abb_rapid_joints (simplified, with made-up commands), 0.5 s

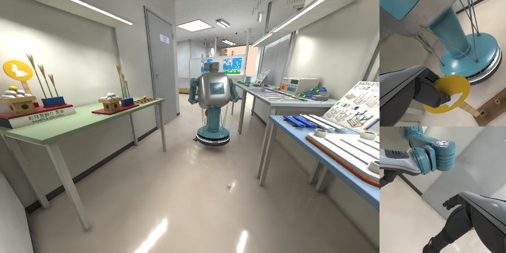R joints 32 36 -28 109 72 -45 -45, 538 -108 520, 18 35 -92, 42 82 39, 96, tips 15 -12 123, 21 105 125, 4 107 125. L joints 53 6 -62 89 61 -96 -86, 370 -22 448, 0 3 -100, 89 46 2, 3, tips 15 -38 124, 21 -57 125, 5 -57 125. Torso joints 17. Base. Camera -1721 593 1036, 92 -14 -37, -15 -99 -1
T_ROB_R: MoveAbsJ [32.4,36.0,-27.7,108.7,72.2,-44.7,-45.1], v10, fine, tool0;
T_ROB_R: g_MoveTo 96.0;
T_ROB_R: Set_thumb [15.3,-12.5,122.9];
T_ROB_R: Set_index [21.1,104.9,124.5];
T_ROB_R: Set_middle [3.6,106.6,124.9];
T_ROB_L: MoveAbsJ [52.8,6.0,-62.1,88.8,61.5,-96.5,-86.4], v10, fine, tool0;
T_ROB_L: g_MoveTo 3.4;
T_ROB_L: Set_thumb [15.1,-38.5,124.2];
T_ROB_L: Set_index [21.0,-56.9,125.0];
T_ROB_L: Set_middle [5.0,-56.8,125.3];
Set_torso [17.1];
Set_base [0.0,0.0,0.0];

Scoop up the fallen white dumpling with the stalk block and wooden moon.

T_ROB_R: MoveAbsJ [32.4,36.0,-27.7,108.6,72.3,-44.7,-45.2], v10, fine, tool0;
T_ROB_R: Set_thumb [15.3,-12.1,123.4];
T_ROB_R: Set_index [21.0,105.6,124.2];
T_ROB_L: MoveAbsJ [54.0,4.1,-66.6,73.0,64.4,-87.8,-97.3], v150, fine, tool0;
T_ROB_L: g_MoveTo 0.0;
T_ROB_L: Set_thumb [16.2,-58.6,116.1];
T_ROB_L: Set_index [20.3,-45.6,120.6];
T_ROB_L: Set_middle [5.0,-47.0,120.4];
